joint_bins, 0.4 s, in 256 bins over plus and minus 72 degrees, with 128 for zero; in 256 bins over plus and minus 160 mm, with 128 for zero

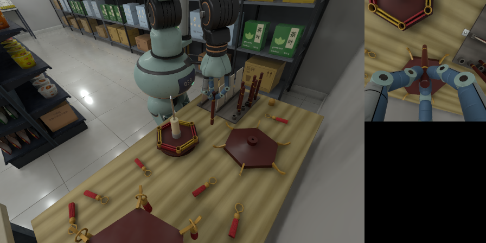R joints 28 18 128 5 30 -107, 330 -173 218, 0 1 -100, 26 96 1, 7, tips 0 -12 145, 9 6 146, -10 6 146. Torso joints 318. Base. Camera 544 -612 562, -47 55 -69, 81 59 -8

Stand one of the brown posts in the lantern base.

153 126 123 130 136 102 10 128 128 128 128 128 128 128 128 128 128 128 128 128
